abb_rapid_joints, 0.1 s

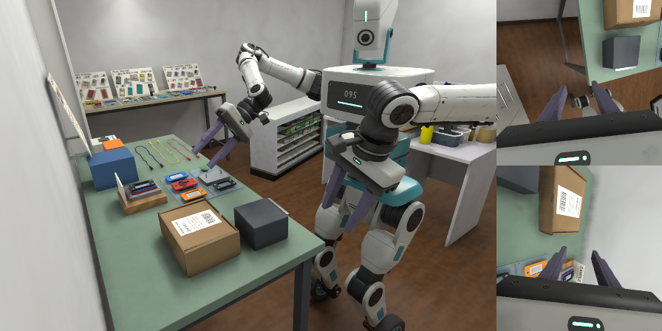R joints 119 29 -120 107 -128 60 5, 633 -118 199, 81 1 -59, 59 0 81, 60. L joints 115 55 -110 84 -61 85 26, 505 288 168, 0 -30 -95, -1 -95 30, 60. Torso joints 347. Base. Camera 935 629 519, -48 -78 -41, -84 54 -4
T_ROB_R: MoveAbsJ [119.5,28.6,-120.4,107.2,-128.1,60.0,4.9], vmax, fine, tool0;
T_ROB_R: g_MoveTo 59.8;
T_ROB_L: MoveAbsJ [114.8,54.7,-109.6,83.8,-60.7,84.8,25.9], vmax, fine, tool0;
T_ROB_L: g_MoveTo 59.9;
Set_torso [347.3];
Set_base [0.0,0.0,0.0];

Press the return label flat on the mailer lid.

Stop;
